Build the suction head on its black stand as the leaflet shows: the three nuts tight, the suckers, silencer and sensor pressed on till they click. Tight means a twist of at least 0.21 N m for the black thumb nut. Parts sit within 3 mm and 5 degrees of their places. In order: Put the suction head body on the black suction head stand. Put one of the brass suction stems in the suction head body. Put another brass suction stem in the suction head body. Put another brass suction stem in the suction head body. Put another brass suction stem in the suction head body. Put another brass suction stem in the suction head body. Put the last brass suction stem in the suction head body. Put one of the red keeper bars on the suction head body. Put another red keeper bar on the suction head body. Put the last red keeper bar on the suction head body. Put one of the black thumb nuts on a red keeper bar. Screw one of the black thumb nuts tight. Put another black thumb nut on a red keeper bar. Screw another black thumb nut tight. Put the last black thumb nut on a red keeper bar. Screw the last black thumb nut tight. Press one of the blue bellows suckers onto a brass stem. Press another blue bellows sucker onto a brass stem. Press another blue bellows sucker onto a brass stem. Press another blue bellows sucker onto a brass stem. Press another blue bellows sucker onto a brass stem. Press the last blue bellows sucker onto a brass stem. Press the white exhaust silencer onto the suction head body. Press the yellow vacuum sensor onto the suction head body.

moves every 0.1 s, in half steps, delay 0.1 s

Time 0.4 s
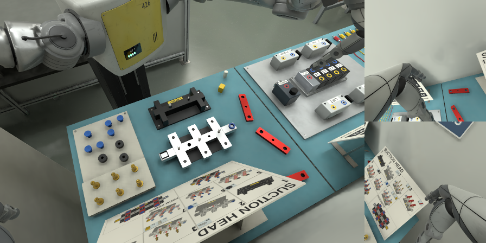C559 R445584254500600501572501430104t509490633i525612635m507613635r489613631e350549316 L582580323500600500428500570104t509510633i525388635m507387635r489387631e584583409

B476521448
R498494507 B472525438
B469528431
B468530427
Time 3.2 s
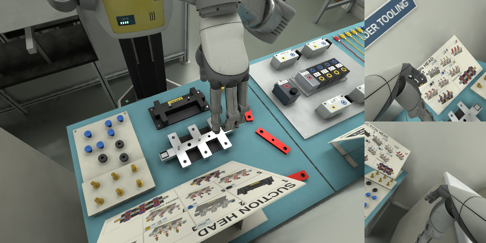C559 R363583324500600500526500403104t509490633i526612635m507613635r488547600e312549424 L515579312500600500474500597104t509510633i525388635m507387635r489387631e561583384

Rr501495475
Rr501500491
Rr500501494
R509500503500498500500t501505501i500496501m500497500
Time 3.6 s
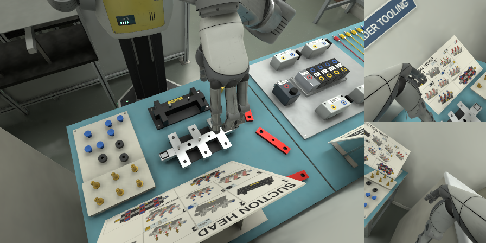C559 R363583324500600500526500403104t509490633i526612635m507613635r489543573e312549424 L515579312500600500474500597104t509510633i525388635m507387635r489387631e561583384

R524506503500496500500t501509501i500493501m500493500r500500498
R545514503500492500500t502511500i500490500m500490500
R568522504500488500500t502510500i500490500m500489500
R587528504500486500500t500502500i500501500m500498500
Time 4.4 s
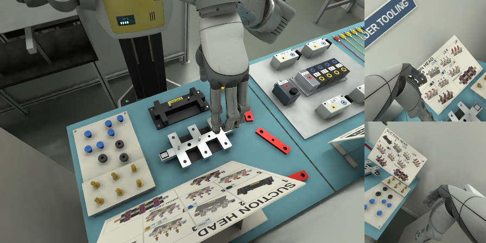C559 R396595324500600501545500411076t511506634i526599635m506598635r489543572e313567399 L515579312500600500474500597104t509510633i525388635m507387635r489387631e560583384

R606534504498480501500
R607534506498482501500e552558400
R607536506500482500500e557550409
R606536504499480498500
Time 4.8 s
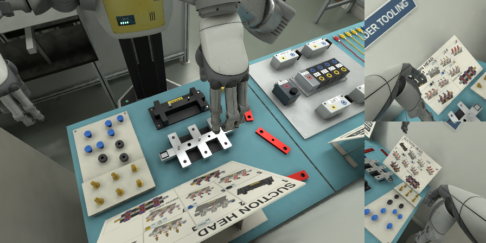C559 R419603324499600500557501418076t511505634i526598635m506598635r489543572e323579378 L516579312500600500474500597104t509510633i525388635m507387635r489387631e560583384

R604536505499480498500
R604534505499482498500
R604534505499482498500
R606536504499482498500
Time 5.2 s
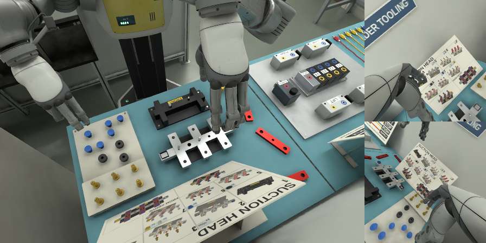C559 R441611325500600501568501426076t511505634i526598635m506598635r489543572e339589361 L516579312500600500474500597104t509510633i525388635m507387635r489387631e560583384

R604536505499482498500
R604536505497482499500
R604534503497482499500
R604534503499480498500
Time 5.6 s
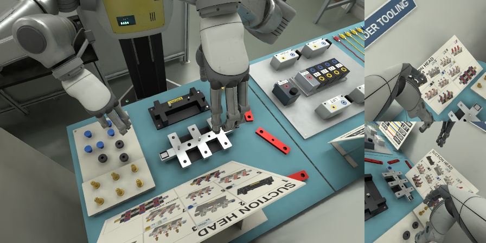C559 R464619325500600500577500436076t511505634i526597635m506598635r489543572e358597350 L516579312500600500474500597104t509510633i525388635m507387635r489387631e560583384

R604536505499480498500
R604536503497482499500
R604536503497482499500
R604536503499482498500
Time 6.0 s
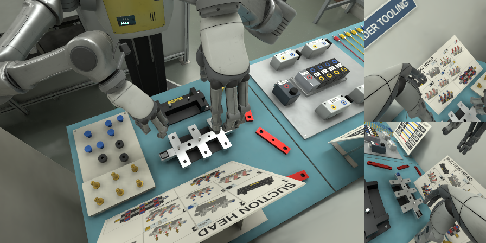C559 R484626325499600500585501447076t511505634i526597635m506598635r489543572e378603344 L516579312500600500474500597104t509510633i525388635m507387635r489387631e560583384

R604536503499482498500
R601536502499482498500
R599540502499482498500
R589540501497484499500
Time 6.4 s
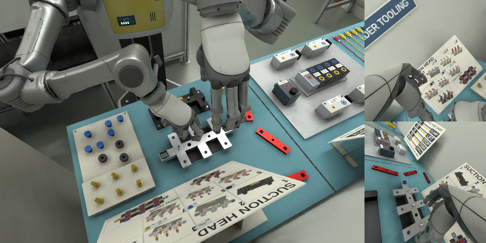C559 R506635325499600501591502459076t511505634i526597635m506598635r489543572e398607342 L516579312500600500474500597104t509510633i525388635m507387635r489387631e560583384

R571540500497488497500
R546536500499492496500
R519528500
R502516499
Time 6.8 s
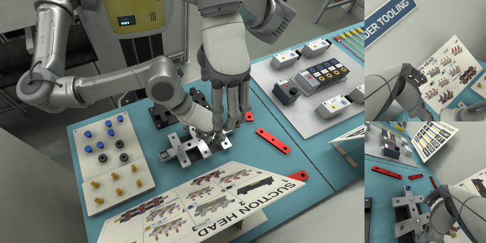C559 R518643326499600500594501465076t511505634i526597635m506598635r489543572e408610343 L516579312500600500474500597104t509510633i525388635m507387635r489387631e560583384

hold
hold
R498498501
hold
hold
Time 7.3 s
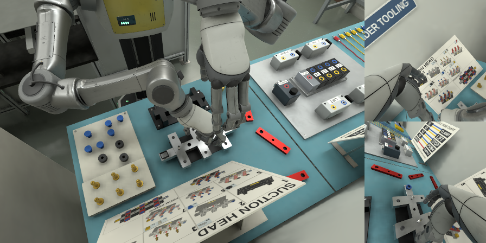C559 R517644325500600500594500465076t511505634i526597635m506598635r489543572e407611344 L516579312500600500474500597104t509510633i525388635m507387635r489387631e560583384

hold
hold
R497496503
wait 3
R496516501500498500500t500503500i500496500m500497500
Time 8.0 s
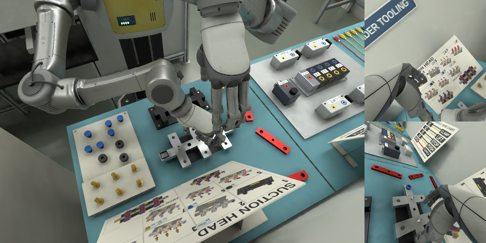C559 R517643325500600500594500465076t511505634i526597635m506598635r489543572e407611344 L516579312500600500474500597104t509510633i525388635m507387635r489387631e560583384

R496534501t501506500i500492500m500493500e497514503
R498542501500498500500t502509500i500490500m500490500
R498538501t502511500i500489500m500489500
R499528503t501509500i500495500m500495500
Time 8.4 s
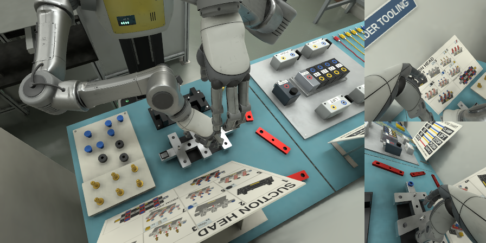C559 R517652325500600500594500466058t513514634i526587635m506588635r489543572e406615344 L516579312500600500474500597104t509510633i525388635m507387635r489387631e560583384

R497514503t500498500i500500501m500495500
R496508501t500504500i500497500r500500499
Rt501517498i499489499m500491498r500500497
R498500501t502530494i499484497m500486496
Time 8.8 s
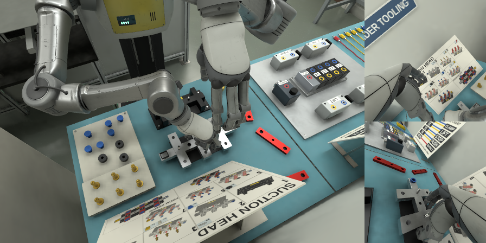C559 R517654325500600500594500466053t513516634i525586636m507585635r489543570e406616345 L516579312500600500474500597104t509510633i525388635m507387635r489387631e560583385

Rt502531493i499484497m499485496r500500497
Rt502531492i499482497m499483496r500500497
Rt502532492i499481497m499483496r500500497
R498496501t502532492r500500497
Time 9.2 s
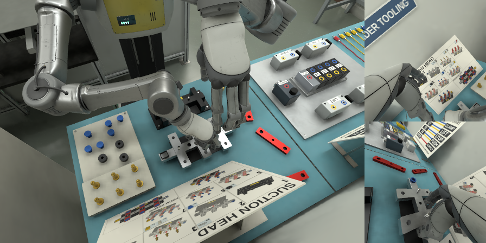C559 R517654325500600500594500466049t513519634i524584635m507583635r489544566e406617345 L516579312500600500474500597104t509510633i525388635m507387635r489387631e560583385

R498490501t502532492r500501497
R497480503t502532491r500501497
R496466508t502533491i500484497r500501497
R494456514t502533491r500501497
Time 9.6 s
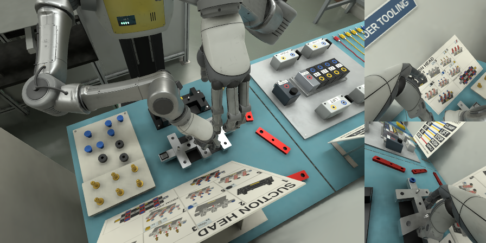C559 R516652325500600500594500466048t513518634i524582635m508583635r489544563e405615344 L516580312500600500474500597104t509510633i525388635m507387635r489387631e560583384

R488454529t502532491m498483495
R481450546t502532491r500501499
R470454564t502532491r500501499
R464462579t502533491
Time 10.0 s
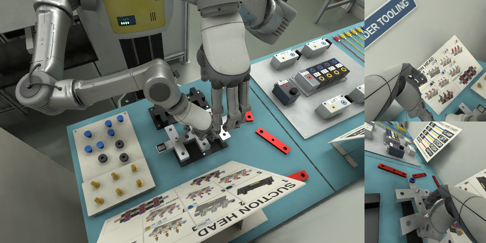C559 R514644332500600500594500466048t513518634i525582636m508583635r489546561e402612344 L516579312500600500474500597104t509510633i525388635m507387635r489387631e561583384

R460470586t502532492
R459474589t502532492
R463480583t502533491
R468488571t502533491
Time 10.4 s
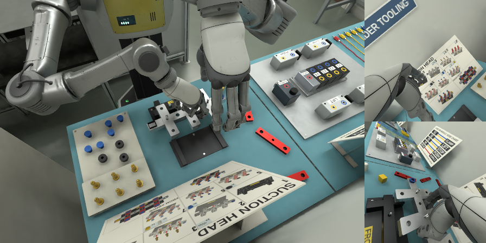C559 R504638352501600499594499466048t513518634i525582636m508583635r489546560e397613344 L516579312500600500474500597104t509510633i525388635m507387635r489387631e560583385

R474496557t502533491
R480502542t502533491
R489506524t502533491
R495508512t502533491
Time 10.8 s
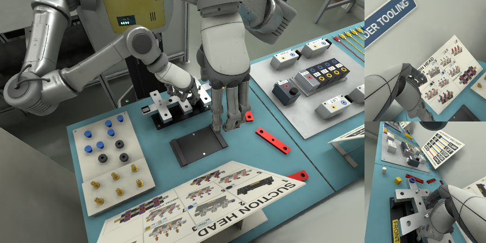C559 R500639361500600500594500466048t513518634i525582636m508583635r489546560e395615344 L516579312500600500474500597104t509510633i525388635m507387635r489387631e560583384

Rt501533491
Rt501533491
R499494503t501533491
Rt501533491i500485497
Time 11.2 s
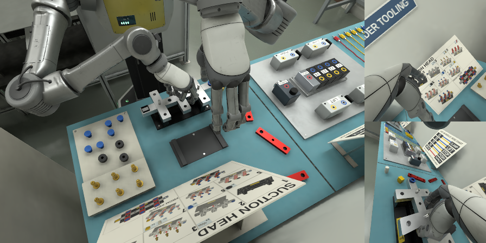C559 R500641361500600500594500466048t513518634i525582635m508583635r489546560e395616344 L516579312500600500474500597104t509510633i525388635m507387635r489387631e560583384

Rt501533491
Rt501533491
Rt501533491
Rt501533491
Rt501533491
Rt501533491i501485497
Rt501533491
Rt501533491
Rt501533491
Rt501533491
R497496505499504498500t501533491
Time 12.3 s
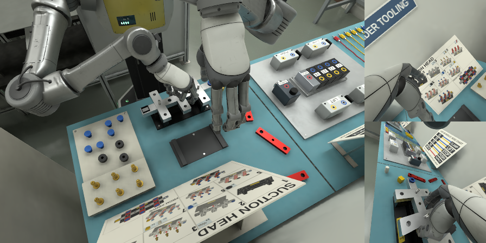C559 R500641361500600500594500466048t513518634i526582636m508583635r489546560e395616344 L516579312500600500474500597104t509510633i525388635m507387635r489387631e560583384

R498500507497506499500t501533491
R499502504t501533491m497483495
R501502502t501533491
R500502500t501533491
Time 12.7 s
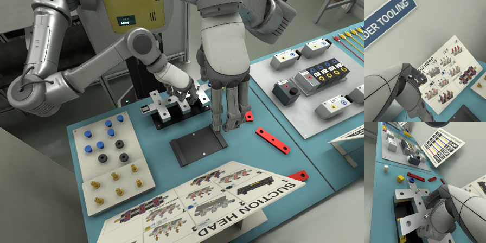C559 R500643361500600499593499464048t513518634i525582636m508583635r489546560e395618345 L516579312500600500474500597104t509510633i525388635m507387635r489387631e560583384

R498504501t501533491
R499504503t501533491
R499506503t501533491
R499506503t501533491
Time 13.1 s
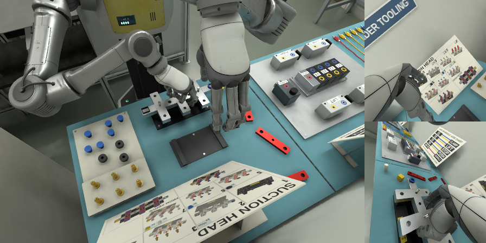C559 R500645361500600499593499464048t513518634i525582636m508583635r489546560e395619345 L516579312500600500474500597104t509510633i525388635m507387635r489387631e560583384

R499504503t501533491
R499500503t501533491
R499498503t501533491
Rt501533491
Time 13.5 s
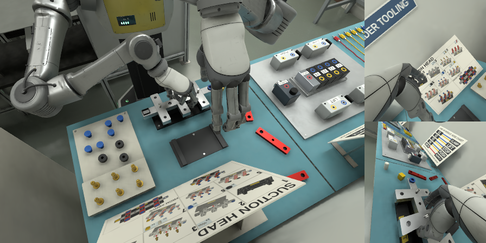C559 R500646361500600499593499464048t513518634i525582636m508583635r489546560e394620346 L516579312500600500474500597104t509510633i525388635m507387635r489387631e560583384

Rt501533491
Rt501533491
Rt501533491
R499500503t500525494i500489498m498487496
R499498503t500509499i500496500m499495499
Rt500499500i500501500m500501500
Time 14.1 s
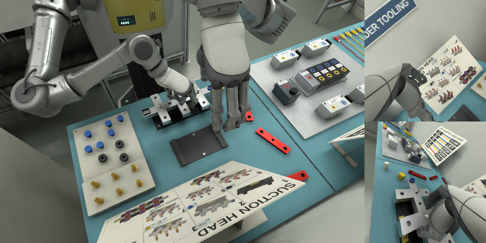C559 R500647362500600499593499464051t513516634i525583636m508584636r489546560e394621346 L516579312500600500474500597104t509510633i525388635m507387635r489387631e560583384

hold
Ri501501500m500501500
Rt500499500
Rt500498500i501503500m500503500
Rt499494500i500507500m499507500r500499503
R498496501t499491499i500511499m499511499r500498506
R498486501t499491499i500511499m499510499r500498508
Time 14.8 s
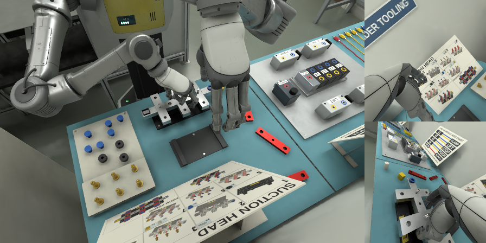C559 R500646361500600499593499464065t512510634i525591636m507592635r489545563e394620346 L516579312500600500474500597104t509510633i525388635m507387635r489387631e560583384

R501474502t499494500i500507500m500507500r500498507e502476493
R501454502i500502500m500502500r500499505
R499440503
R499438504
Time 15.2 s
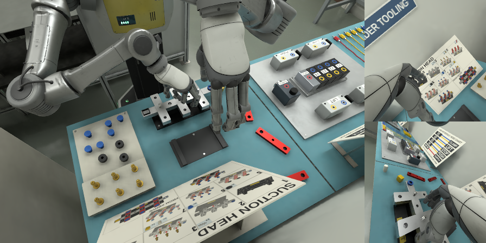C559 R500639361500600499593499464077t511504634i526598635m507598635r489543570e395613344 L516579312500600500474500597104t509510633i525388635m507387635r489387631e561583385

R499446504r500500501
R499462503
R500478500
R500490500
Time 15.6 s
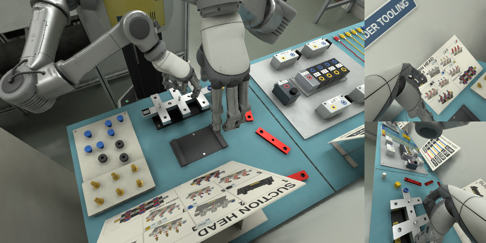C559 R500630362500600499593499464077t511504634i526597635m507598635r489543571e397607342 L516579312500600500474500597104t509510633i525388635m507387635r489387631e561583385

R499496503
hold
hold
hold
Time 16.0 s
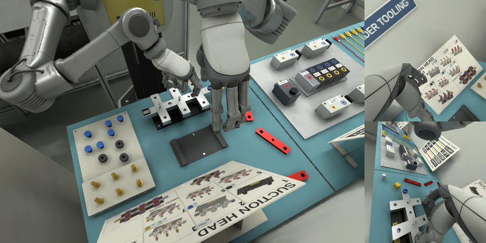C559 R500629361500600499593499464077t511504634i526597635m507598635r489543571e397607342 L516579312500600500474500597104t509510633i525388635m507387635r489387631e561583384

hold
hold
hold
R501498502
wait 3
Ri500501500m500499500
Rt500497500i498505501m499487498
Rt498492501i494509501m498466482
Rt498488499i493509500m499454458
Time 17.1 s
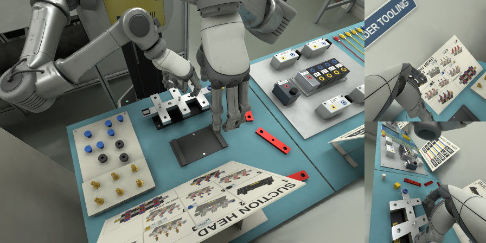C559 R500629362500600499593499464074t510498635i522605636m505571624r489543571e397607342 L516579312500600500474500597104t509510633i525388635m507387635r489387631e561583385

Rt498489498i493509498m501466452
Rm501485467
hold
Rt500499500m500499495
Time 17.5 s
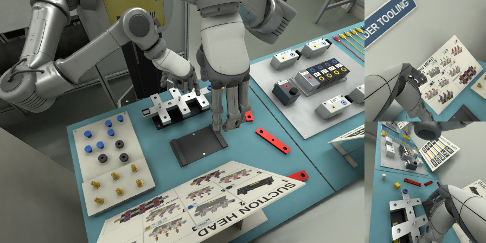C559 R500629362500600499593499464073t509490633i516612634m506547583r489543571e397607342 L516579312500600500474500597104t509510633i525388635m507387635r489387631e561583384

hold
hold
R494500495t501507501i500492501
R489500485t502511501i500488501
R481502473t502513501i500487501
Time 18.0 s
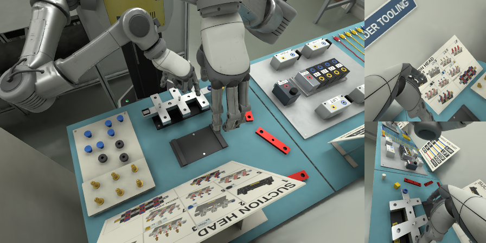C559 R499629360500600499593499464063t510496634i516604635m506547580r489543571e395607342 L516579312500600500474500597104t509510633i525388635m507387635r489387631e561583384

R475502462t502511500i500489500
R467504450t502510500i500490500
R462504439t502510500i500489500
R458504434500498500500t502511500i500489500
